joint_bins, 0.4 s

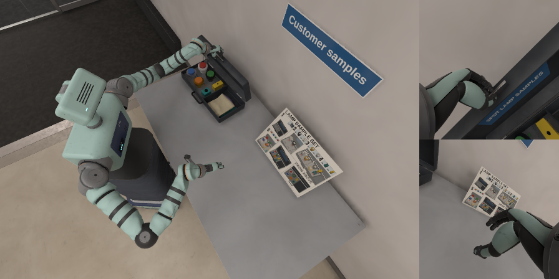R joints 64 55 -58 112 61 -69 87, 533 -94 200, 13 24 -96, 96 21 19, 50, tips 13 8 104, 18 70 105, 3 70 105. L joints 31 57 15 90 53 -97 59, 539 582 294, 25 18 -95, -76 -57 -31, 4, tips 14 -35 101, 17 -51 103, 3 -53 103. Torso joints 294. Base. Camera 542 -421 1207, -3 43 -90, 100 4 -2

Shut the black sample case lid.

128 128 128 128 128 128 128 157 128 128 128 128 128 128 128 128 128 126 128 129 132 127 127 130 2 129 125 127 128 131 128 128 130 128 128 128 128 128
